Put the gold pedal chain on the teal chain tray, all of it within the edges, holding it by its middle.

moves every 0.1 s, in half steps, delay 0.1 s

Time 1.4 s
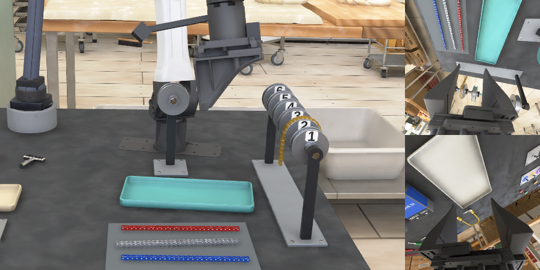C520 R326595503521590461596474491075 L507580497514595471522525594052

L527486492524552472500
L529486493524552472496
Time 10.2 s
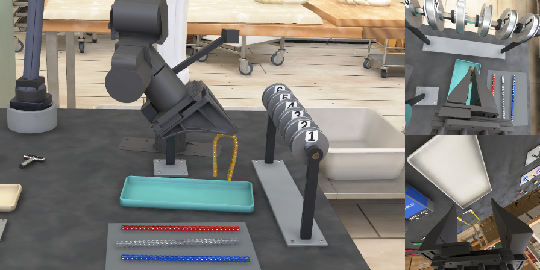C520 R326595503521590461596474491075 L518593503562579499499500400006

hold
hold
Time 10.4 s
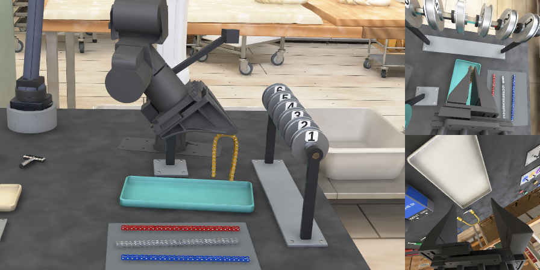C520 R326595503521590461596474491075 L518593503562579499499500400006

hold
hold
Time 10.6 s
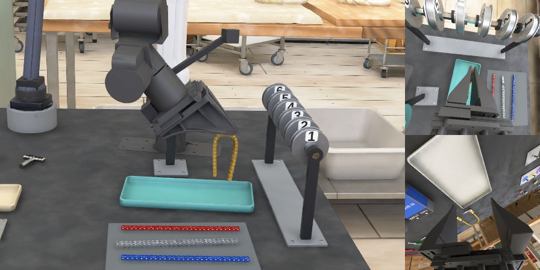C520 R326595503521590461596474491075 L518593503562579499499500400006

hold
hold
